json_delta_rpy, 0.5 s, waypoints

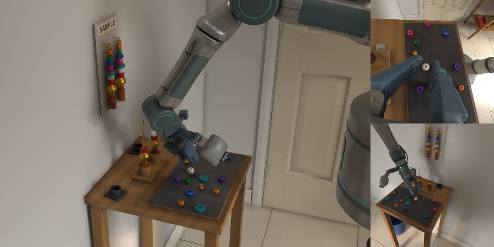R 574 127 873, -8 -57 -81, -99 14 0, 24. Base. Camera -44 1178 1609, 47 -76 -45, -85 -53 1

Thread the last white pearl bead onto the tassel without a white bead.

{"arm": {"position": {"x": 1.9, "y": -6.5, "z": -5.7}, "rotation": {"roll": 20.6, "pitch": -0.7, "yaw": -8.9}}, "base": {"forward": -0.1, "left": 0.0, "turn_left": 0.0}}
